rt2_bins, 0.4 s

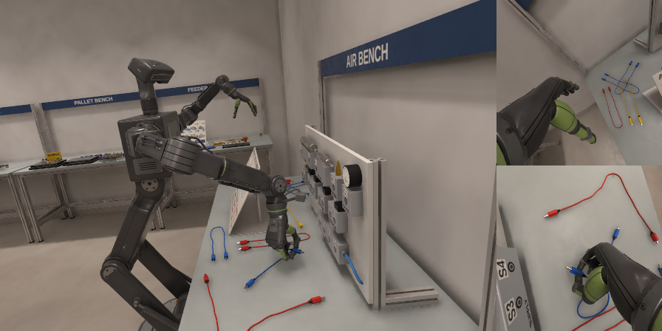R 511 -412 48, 50 22 -84, -58 -63 -52, 1, tips 17 34 106, 19 56 109, 7 45 63, -10 43 56, -22 42 51. L 404 448 412, -1 -1 -100, -100 1 1, 96, tips 15 12 123, 21 -106 124, 4 -106 125, -13 -107 122, -28 -104 102. Base. Camera 398 -1228 554, 0 97 -25, 99 -2 -11

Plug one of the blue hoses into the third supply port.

0 164 142 132 117 94 199 255 128 128 128 128 128 128 128 128 128 128 128 128 128 128 128 128 128 128 128 128 128 0 128 128 128 128 128 128 128 128 128 128 128 128 128 128 128 128 128 128
